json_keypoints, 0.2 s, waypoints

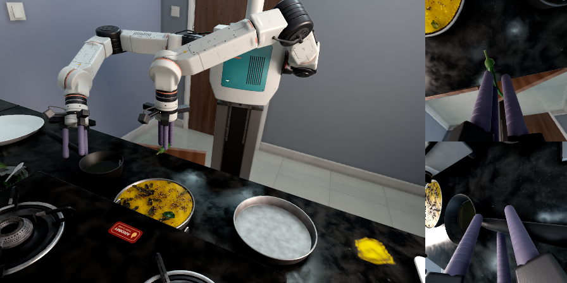R 625 -478 36, 59 29 -76, 42 -91 -1, 50. L 544 -218 75, 0 0 -100, -26 -96 0, 20. Camera 1270 8 518, -87 -9 -49, -15 98 10
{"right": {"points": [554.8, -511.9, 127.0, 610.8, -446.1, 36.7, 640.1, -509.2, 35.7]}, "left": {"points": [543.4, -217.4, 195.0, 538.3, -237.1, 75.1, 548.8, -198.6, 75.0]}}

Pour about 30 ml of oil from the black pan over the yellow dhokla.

{"right": {"points": [556.9, -512.8, 123.8, 615.2, -451.8, 33.4, 640.1, -505.9, 32.5]}, "left": {"points": [543.3, -217.4, 195.1, 538.6, -235.7, 75.2, 548.4, -199.8, 75.1]}}
